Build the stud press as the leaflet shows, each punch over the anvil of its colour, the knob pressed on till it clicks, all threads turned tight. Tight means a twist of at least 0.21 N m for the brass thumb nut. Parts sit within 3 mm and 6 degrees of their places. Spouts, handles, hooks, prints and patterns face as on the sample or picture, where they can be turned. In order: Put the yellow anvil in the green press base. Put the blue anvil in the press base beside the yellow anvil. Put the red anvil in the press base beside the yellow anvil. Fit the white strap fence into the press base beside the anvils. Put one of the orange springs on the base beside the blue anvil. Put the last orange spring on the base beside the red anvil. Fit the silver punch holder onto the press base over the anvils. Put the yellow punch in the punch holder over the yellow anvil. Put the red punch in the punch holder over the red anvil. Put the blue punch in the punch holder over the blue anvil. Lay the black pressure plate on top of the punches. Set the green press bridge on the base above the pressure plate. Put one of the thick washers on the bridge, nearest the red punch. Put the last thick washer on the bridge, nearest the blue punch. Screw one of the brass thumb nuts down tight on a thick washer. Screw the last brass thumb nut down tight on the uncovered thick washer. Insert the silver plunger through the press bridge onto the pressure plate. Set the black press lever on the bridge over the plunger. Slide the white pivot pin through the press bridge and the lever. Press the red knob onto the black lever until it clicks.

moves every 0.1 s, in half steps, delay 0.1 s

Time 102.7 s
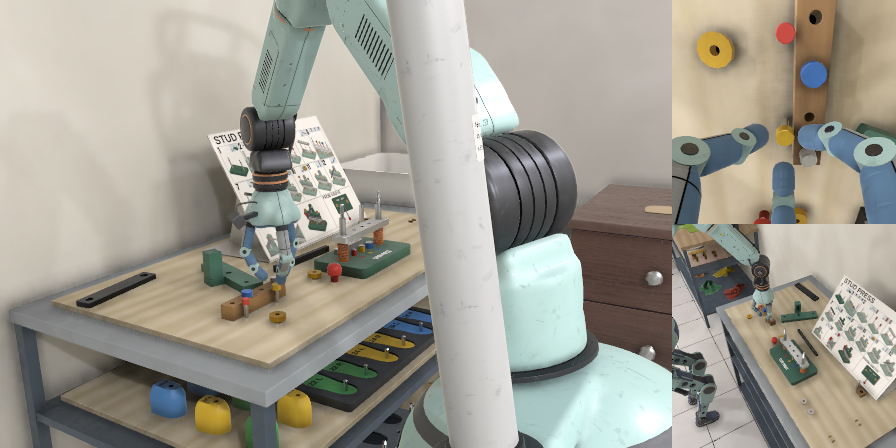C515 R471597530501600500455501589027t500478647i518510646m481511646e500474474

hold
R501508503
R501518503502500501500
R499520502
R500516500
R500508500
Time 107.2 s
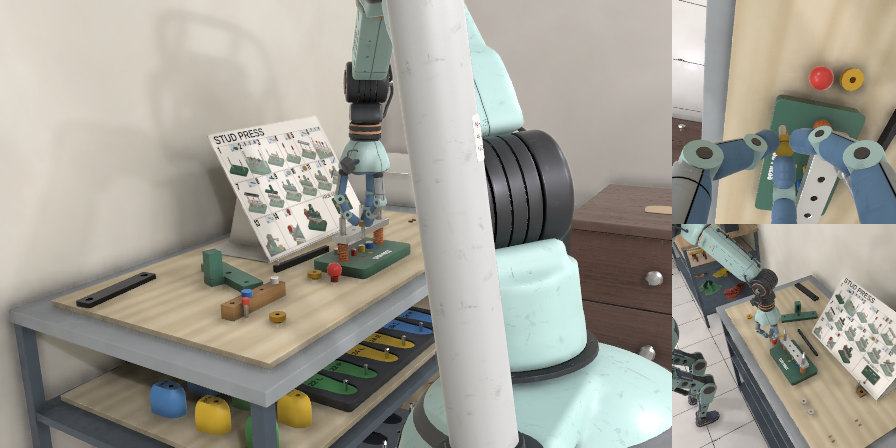C515 R515580567496600500434497575011t500487646i512507646m488507646e522477487

R529494587504486502500
R503498587502488501500
R477504576502490501500
R465506554
R468504531502498501500
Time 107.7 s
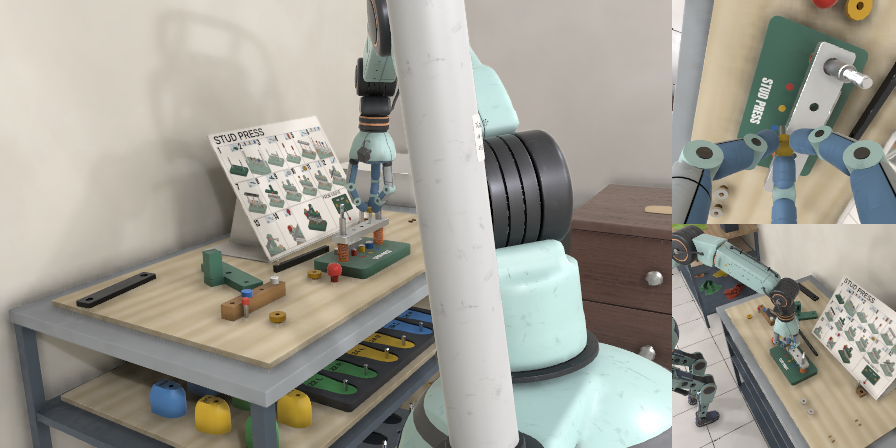C515 R513581586495600500428496569011t500487646i512507646m488507646e524495500

R481502515i490495494m509493494
hold
R500498500502500501500
hold
R500500500i495497497m507497496
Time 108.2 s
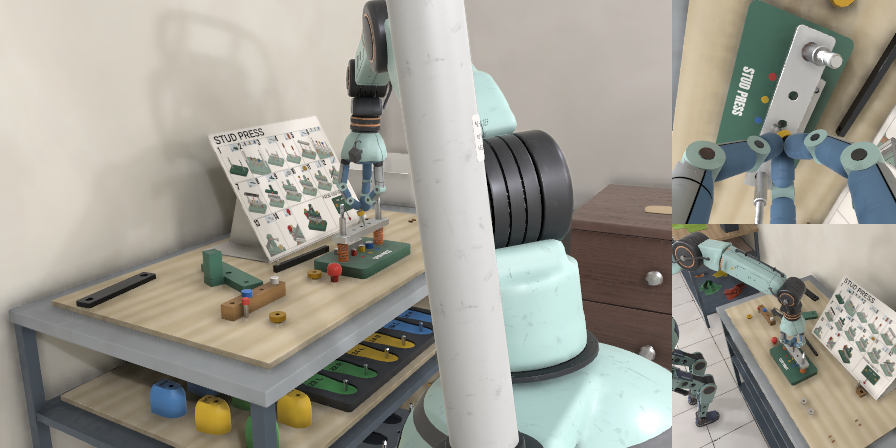C515 R512581587494600501428495569000t500492644i506504642m493503643e523498501

Rm506498498
Rt500499503i503501504m499502504
hold
Rt500501502i501500503m501500502
Rt500504500i498499501m504498500
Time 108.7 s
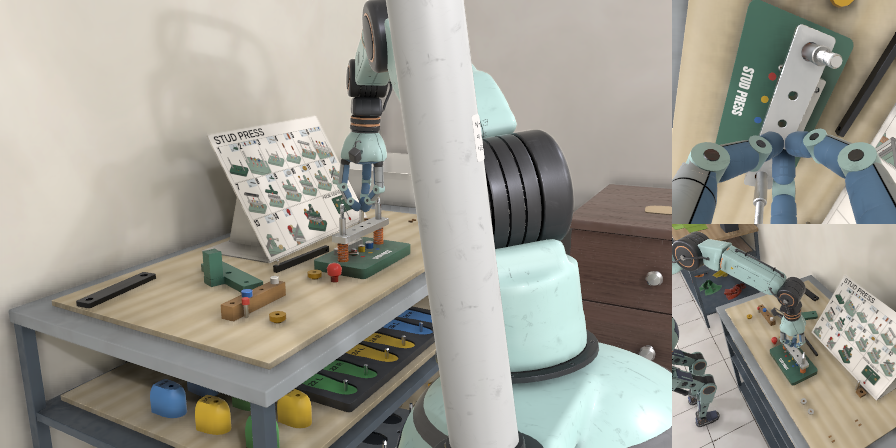C515 R512581587494600501428495569002t500492647i509505646m492504647e523498501

Rt500505500i496498500m505497500
Rt500510494i503502500m497501500
Rt500510494i503501500m497501500
Rt500510494i503501500m497501500
Rt500510494i503501500m497500500
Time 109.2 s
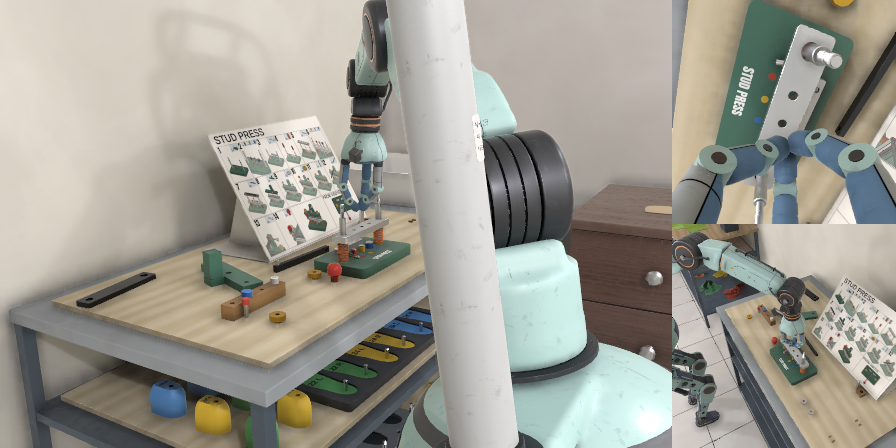C515 R512581587494600501428495569002t500499643i511507647m490507648e523498501

Rt500510494i503501500m497500500
Rt500509494m497500500
Rt500509493m497501500
Rt500509493
Rt500508492m499501499
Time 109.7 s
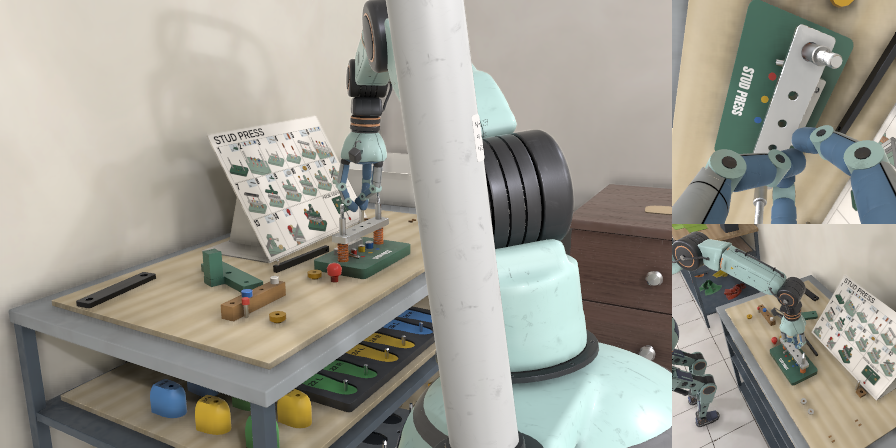C515 R512581587494600501428495569015t500514634i513508647m486508648e523498501

Rt500508492m500500499
Rt500507494
Rt500505495m501499499
hold
R502500496499502502500
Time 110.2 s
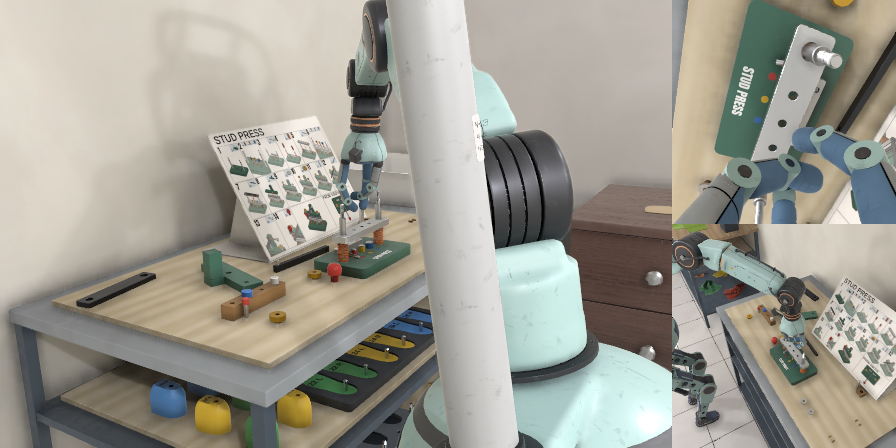C515 R512581587494600501428495569020t500522625i513508647m487508647e523498501

R507498490497510505500t500501499
R512498486495522511500t500501498
R514504482490534515500
R515510480488542519500
R514512482485546521500t500501498
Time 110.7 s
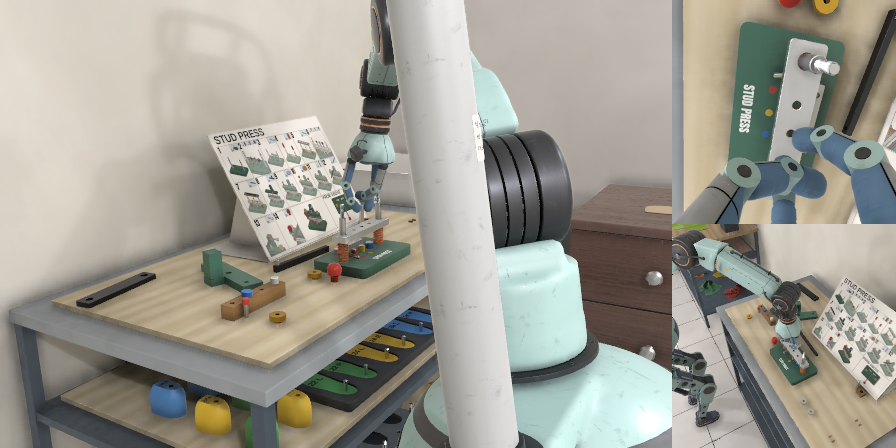C515 R514582583483599498447493584020t500523623i513508647m487507647e527495500

R511512483485548521500
R512514486483548520500t500501498
R509512487481548519500t500501497
R509512487481548519500t500501496
R507512486482548518500t500502496
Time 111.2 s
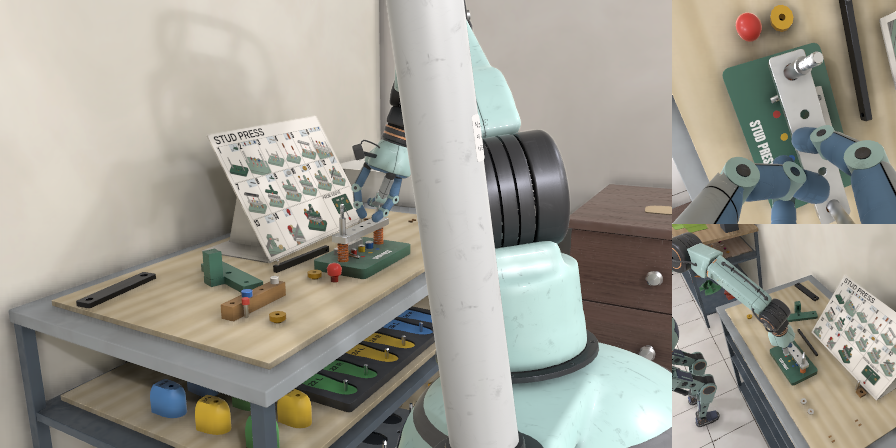C515 R516585578461592495496504600022t500525618i513508647m487507647e534494501

R509512487480548517500t500502495
R506512488480548517500t500502494
R506512488480546517500t500501494
R506514488477546518500t500501494
R505514489477546515500t500501494
